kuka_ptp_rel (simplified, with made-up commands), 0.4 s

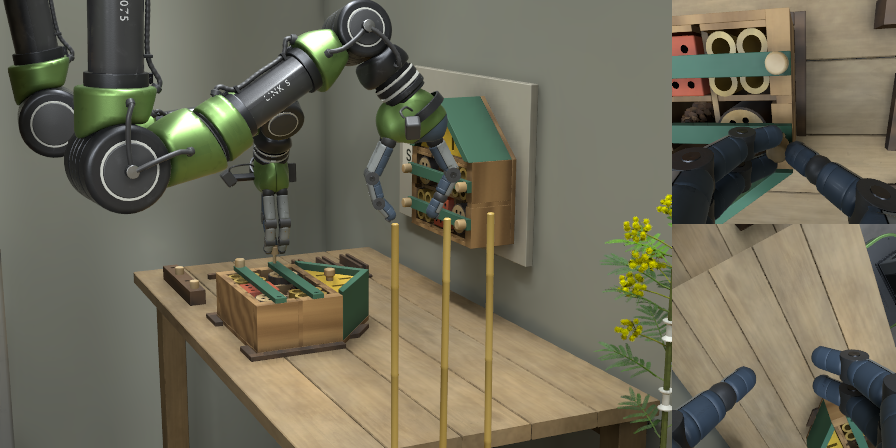R joints 5 -10 131 -16 -83 -158, 426 -280 261, 0 0 -100, -86 50 0, 40, tips 0 -29 145, 12 28 146, -12 28 147. L joints -17 1 96 -34 -95 -95, 468 156 120, -3 -10 -99, 31 95 -10, 3, tips 0 9 144, 12 -10 146, -12 -11 146. Torso joints 828. Base. Camera -424 -1413 555, 53 82 -22, 84 -55 -1

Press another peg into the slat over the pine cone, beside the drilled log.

R: GRIP(40.0)
L: PTP_REL {A1 -0.04, A2 0.06, A3 -0.53, A4 0.02, A5 0.35, A6 0.29}
L: GRIP(0.0)
L: SET_thumb({thumb_x 0.0, thumb_y -2.7, thumb_z -0.9})
L: SET_index({index_x 0.0, index_y 2.2, index_z -1.6})
L: SET_middle({middle_x 0.0, middle_y 3.2, middle_z -2.1})
